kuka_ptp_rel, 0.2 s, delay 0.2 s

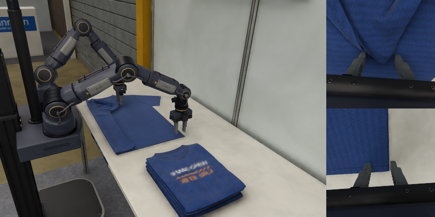R joints 8 60 -10 53 -12 63 82, 631 -334 32, 0 0 -100, 100 0 0, 40. L joints -12 45 -11 101 -20 38 20, 475 169 26, 0 0 -100, 0 100 0, 61. Torso joints 502. Base. Camera -25 -1305 733, 44 78 -44, 88 -48 3

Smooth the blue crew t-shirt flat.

L: PTP_REL {A1 0.14, A2 0.13, A3 -0.04, A4 0.09, A5 -0.05, A6 -0.27, A7 -0.06}
